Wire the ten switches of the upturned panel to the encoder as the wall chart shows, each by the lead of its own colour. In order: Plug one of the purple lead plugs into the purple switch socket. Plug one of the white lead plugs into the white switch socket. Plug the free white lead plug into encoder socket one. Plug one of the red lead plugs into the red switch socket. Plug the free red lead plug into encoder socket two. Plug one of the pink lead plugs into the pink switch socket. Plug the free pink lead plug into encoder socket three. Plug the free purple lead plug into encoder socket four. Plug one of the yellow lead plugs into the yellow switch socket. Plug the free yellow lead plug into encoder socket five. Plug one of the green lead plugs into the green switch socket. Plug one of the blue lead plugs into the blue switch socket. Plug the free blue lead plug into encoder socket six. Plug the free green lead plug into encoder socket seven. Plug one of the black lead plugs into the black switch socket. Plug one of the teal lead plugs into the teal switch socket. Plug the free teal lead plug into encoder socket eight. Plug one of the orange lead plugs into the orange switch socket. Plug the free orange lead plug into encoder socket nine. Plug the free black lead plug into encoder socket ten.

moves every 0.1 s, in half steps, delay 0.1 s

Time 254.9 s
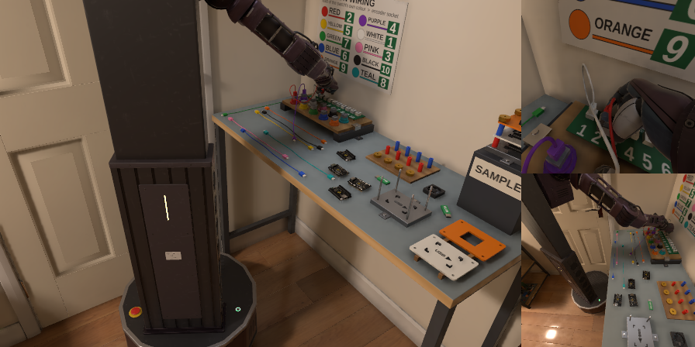C532 R563644638479585548582489556001t517530591i515551593m506537553r491536547l482535542e531583547

hold
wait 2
Re491512499
Re481522499
Re476526500
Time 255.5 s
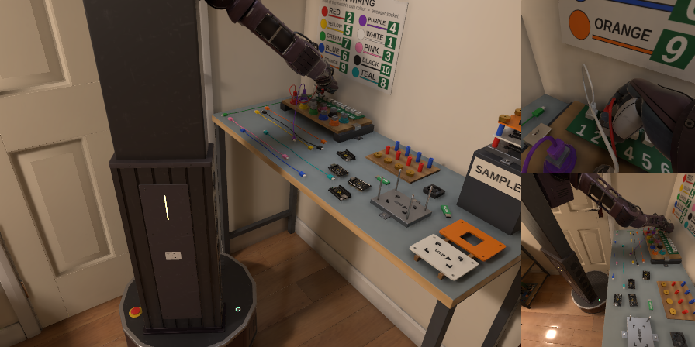C532 R563644638479585548582489556001t517530591i515551593m506537553r491536547l482535542e530583546

Re473526503
R497498500502498504500e482518505
R497498500505498511500
R498500499505498513500
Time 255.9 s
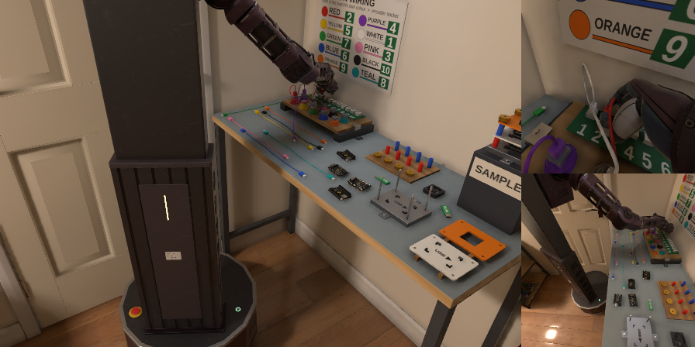C532 R563644638478585548582490557001t517530591i515551593m506537553r491536547l482535542e526588546

R498502499
R498504499
R496504499500498500500
R496506499500492500500
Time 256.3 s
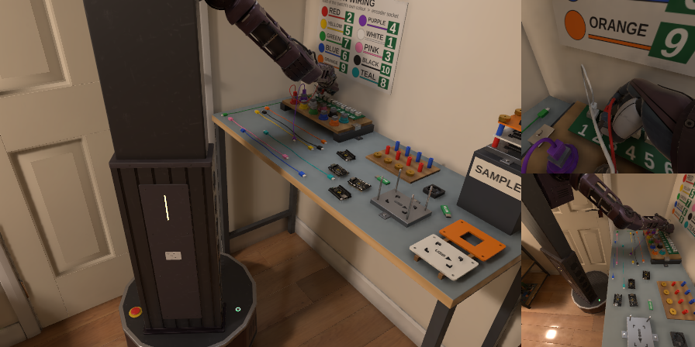C532 R563644638472582550582493557001t517530591i515551593m506537553r491536547l482535542e527587547

R497508500498488499500
R497508500495488497500
R496508499495488497500
R496510499495492497500
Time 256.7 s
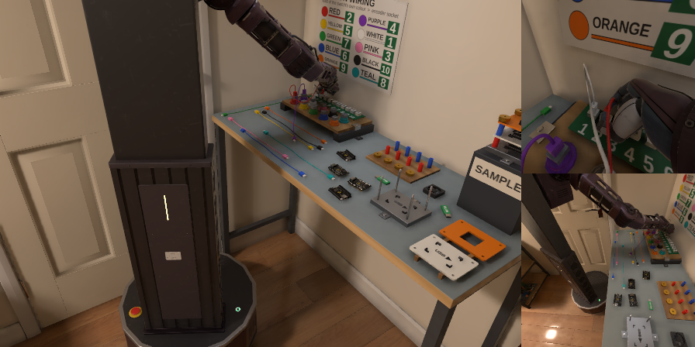C532 R563644638470583547578493562001t518530590i515551593m506537553r491536547l482535542e528585549

R496510499495498497500
hold
R496510499
hold
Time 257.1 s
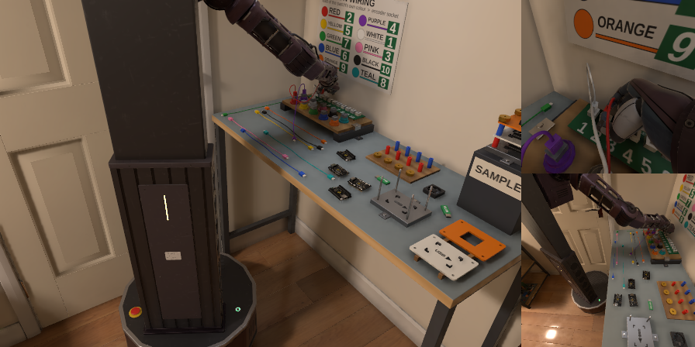C532 R563644638471584545576492564001t518530590i515551593m506537553r491536547l482535542e529584550

hold
R496504499
R497498500500500500500
hold
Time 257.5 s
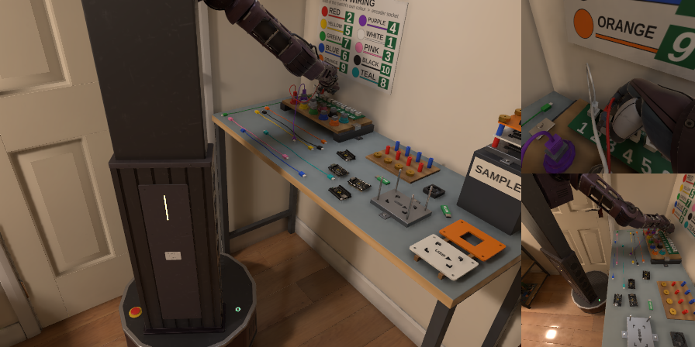C532 R563644638471584545576492565001t518530590i515551593m506537553r491536547l482535542e529584550

R498496499
hold
R496496499
hold
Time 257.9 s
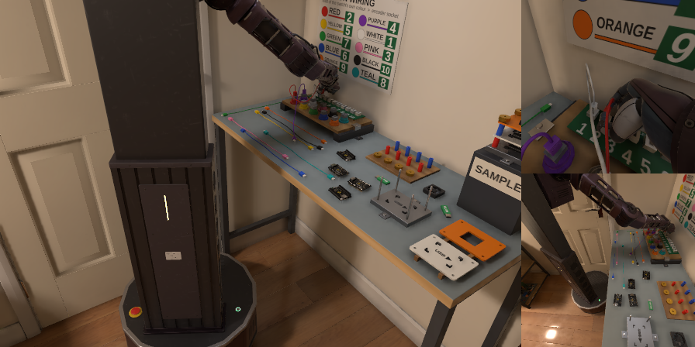C532 R563644638470584545576492564001t517530591i515551593m506537553r491536547l482535542e529584549

hold
R498498499503508500500
R500498500506514499500
R500502500506512499500e495506497
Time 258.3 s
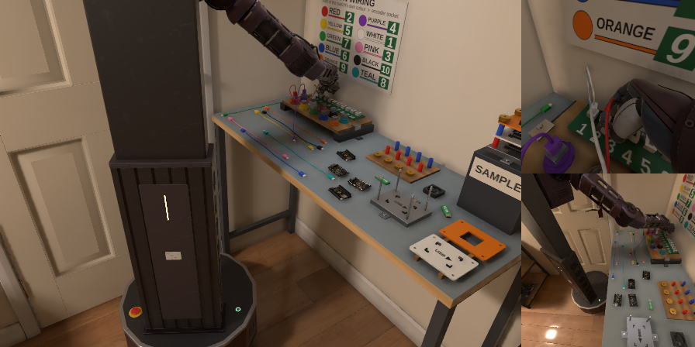C532 R564644638471584546577492563001t517530591i515551593m506537553r491536547l482535542e529584548

R497504500
R497504500500500500500
R496506499500496500500
R496508499498492499500
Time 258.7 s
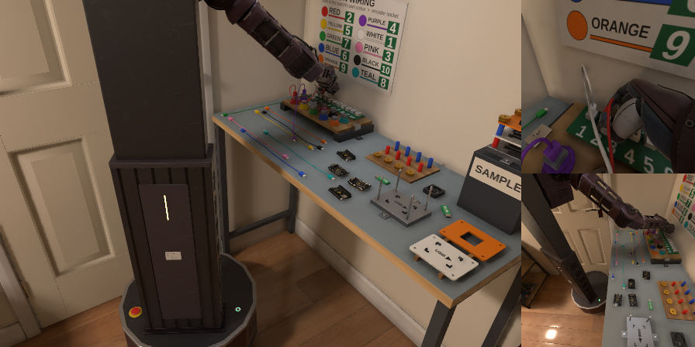C532 R564644639474583549580490559001t517530591i515551593m506537553r491536547l482535542e528585548

R497508500495488497500
R497508500494488498500
R497510500494488498500
R497510500494494498500
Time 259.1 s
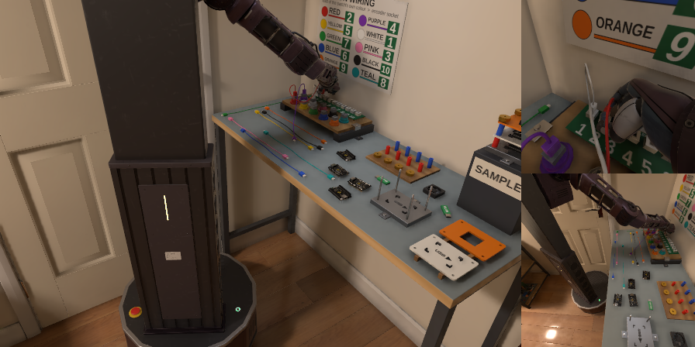C532 R564644639472584546576490564001t517530591i515551593m506537553r491536547l482535542e529583550

R496510502494500498500e504492505
Re505494503
hold
R497510500498500499500
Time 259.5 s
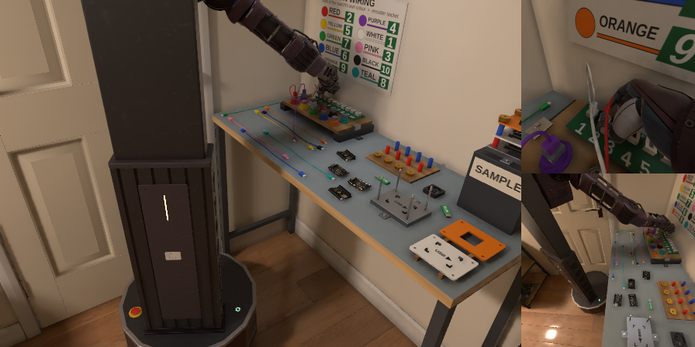C532 R564644639472585544575491566001t518530590i515551592m506537553r491536547l482535542e530582551

hold
hold
hold
R498510499500506503500
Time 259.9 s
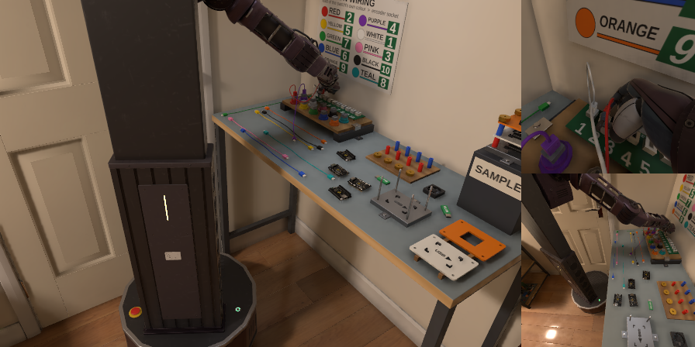C532 R564644639473586544575491565001t518530590i515551592m506537553r491536547l482535542e531582551

R496508499500510503500
R494508501496508499500
R496508502489502495500
R496508502487498491500
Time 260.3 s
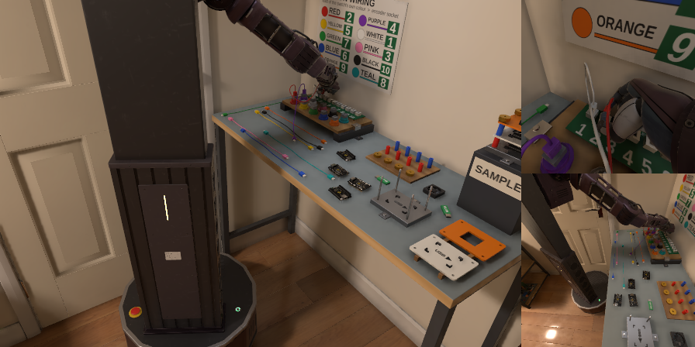C532 R564644639474585545578491562001t518530590i515551592m506537553r491536547l482535542e530582550

R496510502490494493500
R497510500503496502500
R500512497515502510500
R501512496516510512500
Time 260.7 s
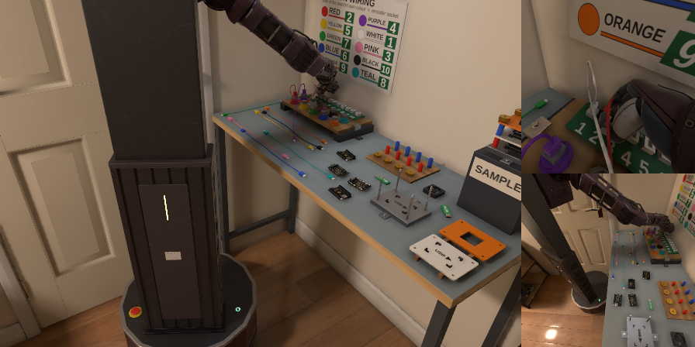C532 R564645639476588541576491564001t518530590i515551592m506537553r491536547l482535542e531582551

R498512496513514509500
R497512500502510504500
R496510502492502497500
R496510502
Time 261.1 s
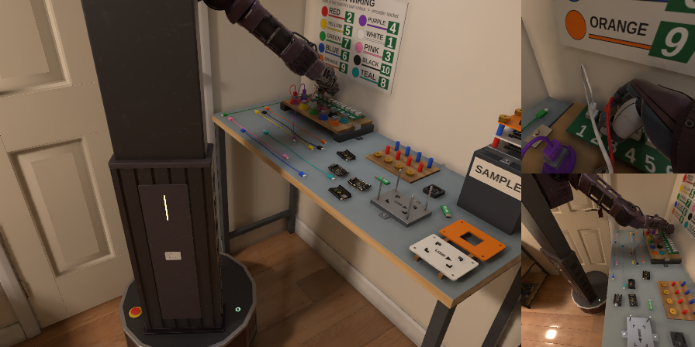C532 R564645639474582551581490558001t518530590i515551592m506537553r491536547l482535542e530584549

hold
hold
R497510500
R497508500
R497508500491496496500
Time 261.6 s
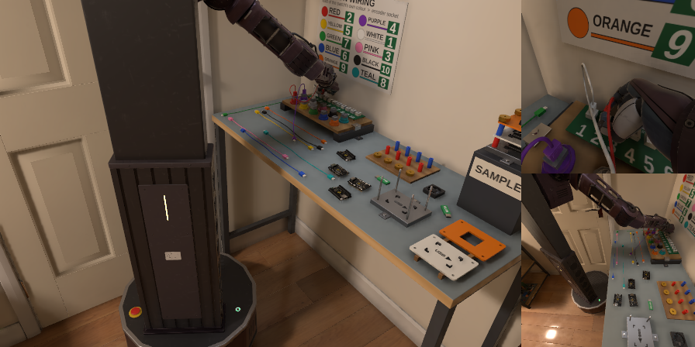C532 R564645639475584548581490558001t518530590i515551592m506537553r491536547l482535542e529584549

R498510503484492491500
R498512503484490491500
R496512502489490495500
R497514500500494503500
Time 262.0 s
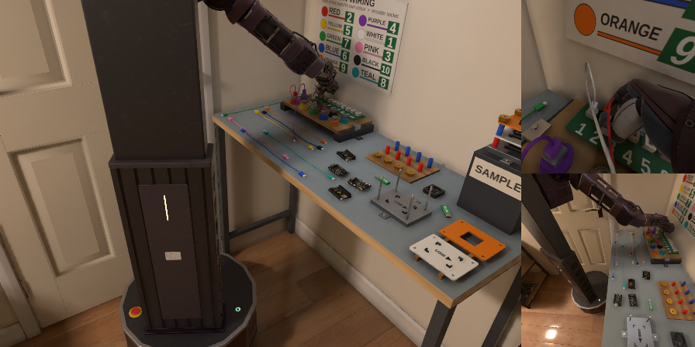C532 R564645639477588541578491562001t518530590i515551592m506537553r491536547l482535542e530583551

R500514497513500509500e502494501
R501514496516510512500e499502494
R501512496513516509500
R497512498502510504500
